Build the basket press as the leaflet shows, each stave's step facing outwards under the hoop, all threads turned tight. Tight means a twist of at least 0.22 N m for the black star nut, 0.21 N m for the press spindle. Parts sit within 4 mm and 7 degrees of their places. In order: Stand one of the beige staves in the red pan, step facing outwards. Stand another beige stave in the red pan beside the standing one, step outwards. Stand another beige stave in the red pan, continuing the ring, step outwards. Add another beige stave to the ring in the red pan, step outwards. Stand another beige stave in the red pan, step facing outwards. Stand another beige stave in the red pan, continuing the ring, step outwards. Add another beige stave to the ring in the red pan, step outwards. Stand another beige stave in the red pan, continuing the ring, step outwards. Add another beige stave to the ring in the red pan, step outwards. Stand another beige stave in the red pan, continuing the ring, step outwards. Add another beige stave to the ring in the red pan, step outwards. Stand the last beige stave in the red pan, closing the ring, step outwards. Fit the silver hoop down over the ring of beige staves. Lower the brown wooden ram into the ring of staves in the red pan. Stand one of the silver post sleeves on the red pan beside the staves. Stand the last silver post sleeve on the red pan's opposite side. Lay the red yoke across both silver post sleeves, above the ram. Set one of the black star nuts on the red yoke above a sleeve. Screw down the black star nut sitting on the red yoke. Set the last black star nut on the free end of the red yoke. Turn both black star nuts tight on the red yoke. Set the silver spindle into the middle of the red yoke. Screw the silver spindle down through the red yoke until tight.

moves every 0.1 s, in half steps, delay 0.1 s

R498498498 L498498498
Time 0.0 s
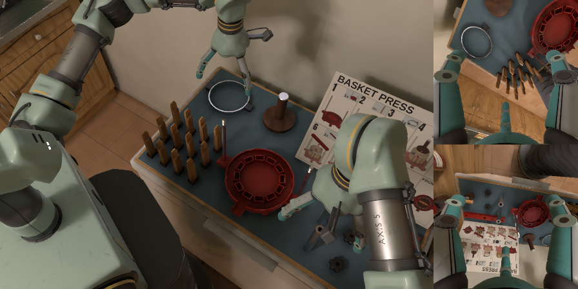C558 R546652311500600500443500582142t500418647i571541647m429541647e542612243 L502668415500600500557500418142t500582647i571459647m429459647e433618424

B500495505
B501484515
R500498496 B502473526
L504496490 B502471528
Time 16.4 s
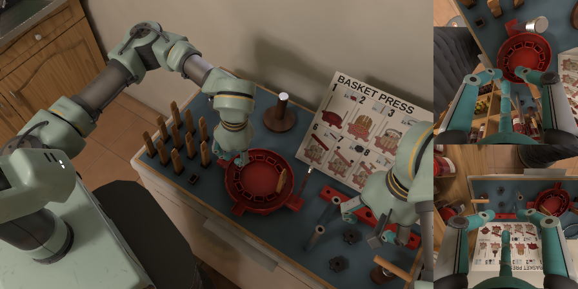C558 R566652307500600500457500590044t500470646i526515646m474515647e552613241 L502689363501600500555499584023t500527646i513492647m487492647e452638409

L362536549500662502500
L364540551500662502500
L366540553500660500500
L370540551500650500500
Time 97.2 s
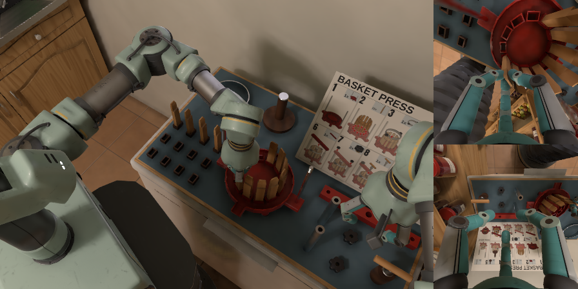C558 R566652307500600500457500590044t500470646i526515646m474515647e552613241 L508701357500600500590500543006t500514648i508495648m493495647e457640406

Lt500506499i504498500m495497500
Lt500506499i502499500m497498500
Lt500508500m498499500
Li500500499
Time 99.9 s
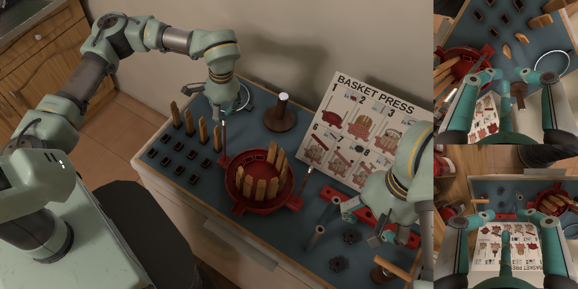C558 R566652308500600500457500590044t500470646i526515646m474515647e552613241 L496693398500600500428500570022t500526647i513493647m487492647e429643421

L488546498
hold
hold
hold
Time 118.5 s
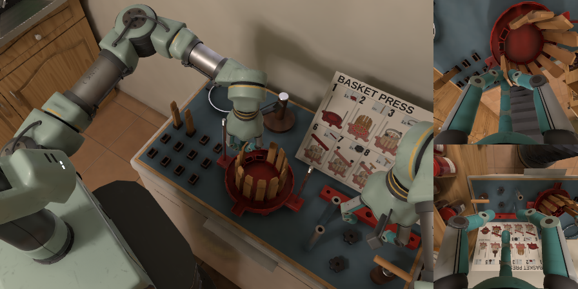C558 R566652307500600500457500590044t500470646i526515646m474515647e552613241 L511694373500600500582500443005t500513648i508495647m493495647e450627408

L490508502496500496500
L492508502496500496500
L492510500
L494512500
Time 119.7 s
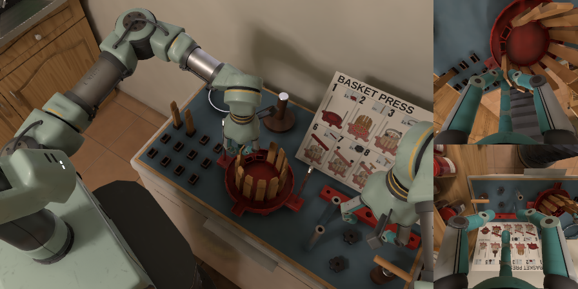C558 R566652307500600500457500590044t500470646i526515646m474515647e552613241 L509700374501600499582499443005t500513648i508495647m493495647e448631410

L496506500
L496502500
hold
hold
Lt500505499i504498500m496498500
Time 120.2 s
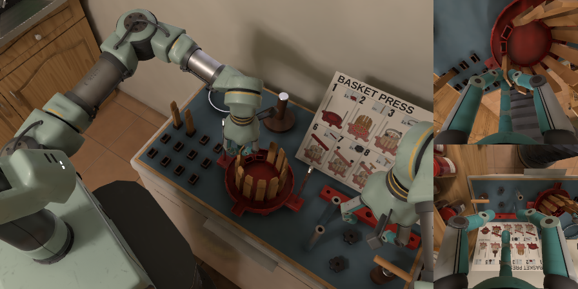C558 R566652307500600500457500590044t500470646i526515646m474515647e552613241 L509701375500600500582500443005t500513648i508495647m493495647e449631410

hold
Lt500505499
Lt500506499i504498500m496497500
Lt500506499i502499500m497498500
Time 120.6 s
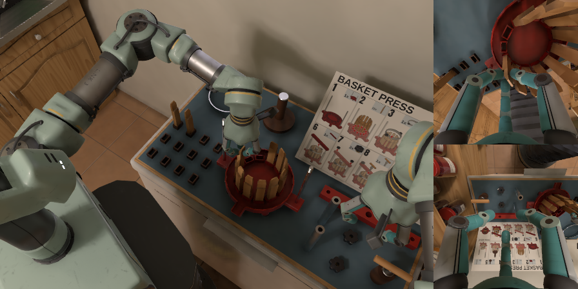C558 R566652307500600500457500590044t500470646i526515646m474515647e552613241 L509701375500600500582500443014t500518647i512493647m489493647e449631410

Lt500508500m498499500
hold
Lt500503501
hold
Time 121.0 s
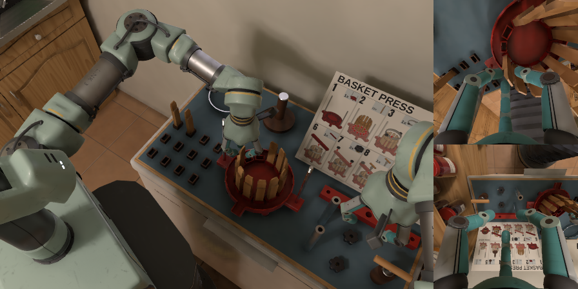C558 R566652307500600500457500590044t500470646i526515646m474515647e552613241 L509701375500600500582500443022t500527647i513493647m487492647e449631410

hold
L496482500e500500500
L498466502500496500500
L498438510500472500500
L501420524500442500500
L504428552500404500500
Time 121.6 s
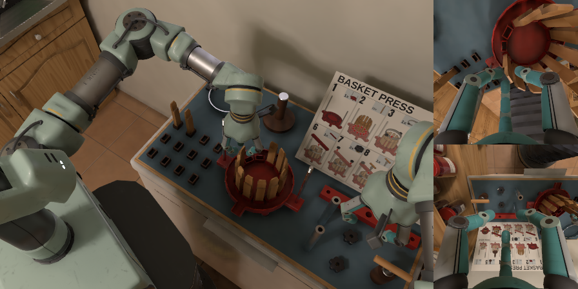C558 R566652307500600500457500590044t500470646i526515646m474515647e552613241 L509697375500600500584500446022t500527647i513493647m487492647e448630410

L503450576500376500500
L491480592500356500500
L476502597500346500500
L453516592500342500500
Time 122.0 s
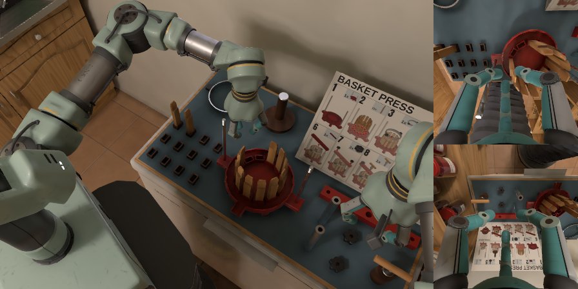C558 R566652307500600500457500590044t500470646i526515646m474515647e552613241 L510688384500600500600500500022t500527647i513493647m487492647e445627412

L435524580500342500500
L419526569500342500500
L410528559500342500500
L406526552500340500500
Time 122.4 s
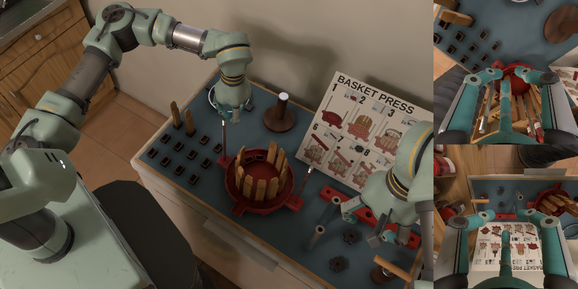C558 R566652307500600500457500590044t500470646i526515646m474515647e552613241 L502692398500600499567500574022t500527647i513493647m487492647e434632418

L404528548500340500500
L402528544500340500500
L402530544500342502500
L403530542500352502500
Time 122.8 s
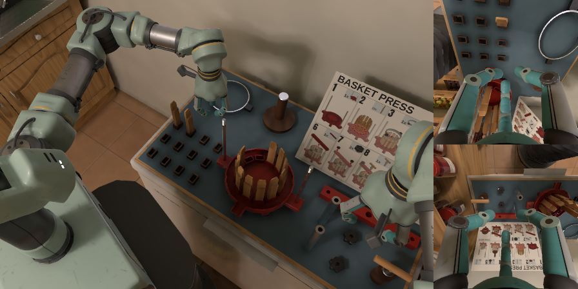C558 R566652307500600500457500590044t500470646i526515646m474515647e552613241 L488696406501600500489500599022t500527647i513493647m487492647e419639424

L409530537500368502500
L425528531500402500500
L443526522500438500500
L464518513
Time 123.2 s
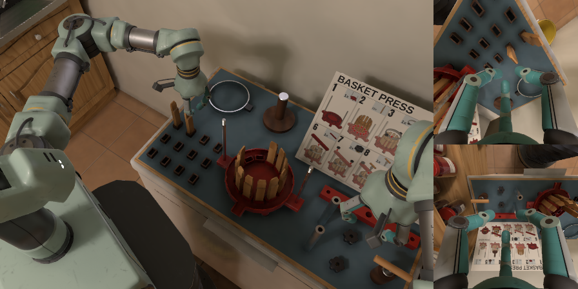C558 R565652308500600500457500590044t500470646i526515646m474515647e552613241 L474701412500600500426500567022t500527647i513493647m487492647e405646426

hold
hold
hold
hold
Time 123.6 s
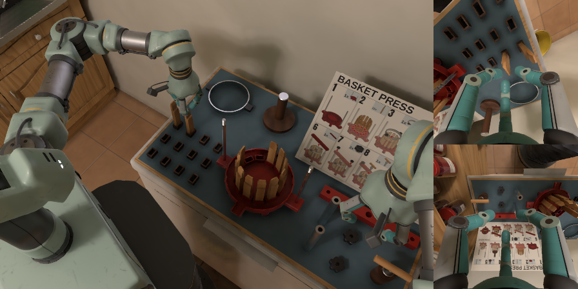C558 R566652308500600500457500590044t500470646i526515646m474515647e552613241 L470704414500600500418500557022t500527647i513493647m487492647e400648426

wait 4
L500498496
hold
hold
hold
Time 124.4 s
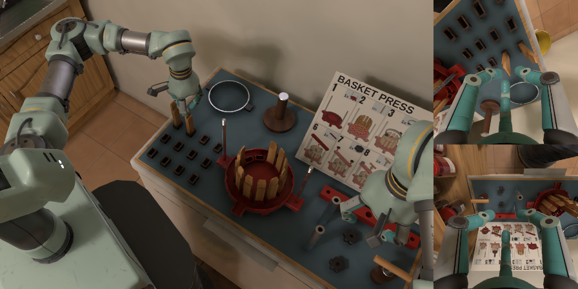C558 R566652308500600500457500590044t500470646i526515646m474515647e552613241 L470704414500600500418500557022t500527647i513493647m487492647e400648426

hold
L500504498
L500514496500498500500
L502530496
L502540496
L500542498
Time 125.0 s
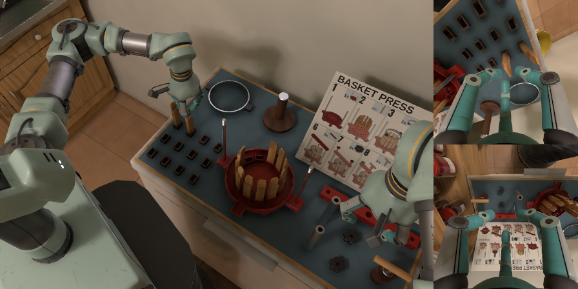C558 R565652308500600500457500590044t500470646i526515646m474515647e552613241 L470706414500600500417500556022t500527647i513493647m487492647e401649426

L500534498
L498520498
L498510498
hold
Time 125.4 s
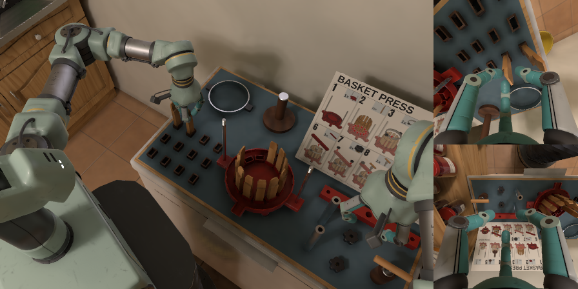C558 R566652308500600500457500590044t500470646i526515646m474515647e552613241 L470712413500600500417500556022t500527647i513493647m487492647e401653426

hold
hold
Lt500494501i496502500m504503500
Lt500491499
Lt500490499i495503500m504503500
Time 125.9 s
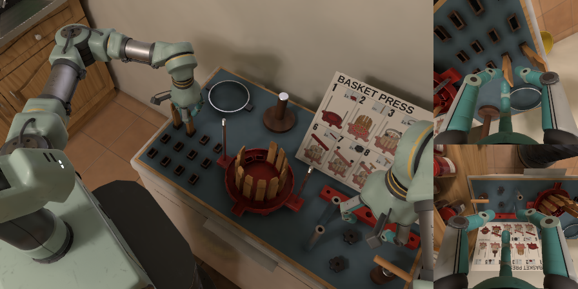C558 R566652308500600500457500590044t500470646i526515646m474515647e552613241 L470712413500600500417500556020t500526647i512493647m488492647e401653426

Lt500489497i496502499m504502499
Lt500489497
Lt500490497i498501499m502502499
Lt500490497i498503499m502504499
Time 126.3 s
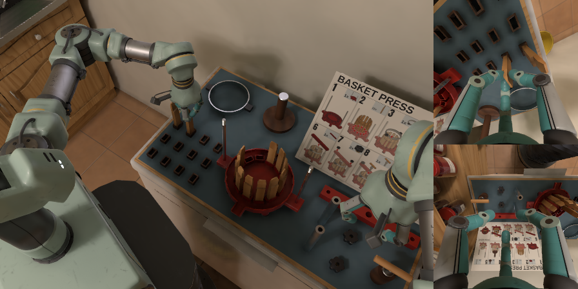C558 R566652308500600500457500590044t500470646i526515646m474515647e552613241 L470712413500600500417500556007t500514646i508494647m492494647e401653426

Lt500490497i497506498m503506498
Lt500489496i496509497m504509498
Li496511496m503511497
Li495512495m504511496
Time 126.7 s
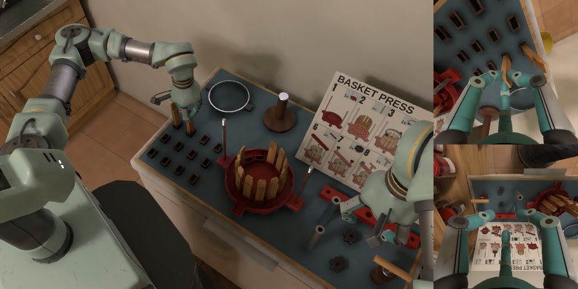C558 R565652308500600500457500590044t500470646i526515646m474515647e552613241 L470712413500600500417500556005t500512647i508494648m492494648e401653426

hold
hold
L498484498
L500468498500504500500
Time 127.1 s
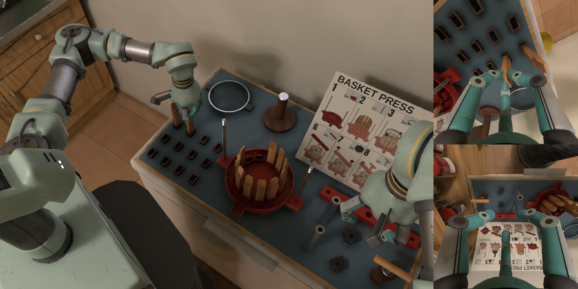C558 R566652308500600500457500590044t500470646i526515646m474515647e552613241 L470712413500600500417500556005t500513647i508495647m492495648e401653426

L510442496500524500500
L522422493500552500500
L542418488500588500500
L557426482500618500500
